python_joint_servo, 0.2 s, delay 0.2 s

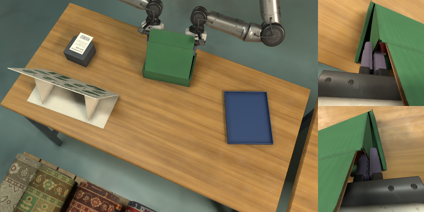R joints 65 31 -111 120 18 -75 103, 409 -71 154, 54 12 -83, 11 -99 -7, 2. L joints 29 35 -75 127 4 -99 97, 363 129 153, 52 12 -85, 34 -94 7, 2. Torso joints 499. Base. Camera 1174 362 1449, -35 -18 -92, -44 90 -1
right.servo_j([1.128, 0.537, -1.932, 2.103, 0.317, -1.315, 1.806])
right.gripper.move(0.002)
left.servo_j([0.504, 0.617, -1.314, 2.220, 0.076, -1.727, 1.697])
left.gripper.move(0.002)
torso.move(0.499)
base.move(0.000, 0.000, 0.000)

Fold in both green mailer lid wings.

right.servo_j([0.963, 0.533, -2.020, 2.049, -0.184, -1.367, 1.961])
right.gripper.move(0.000)
left.servo_j([0.408, 0.594, -1.473, 2.117, -0.395, -1.663, 1.799])
left.gripper.move(0.000)
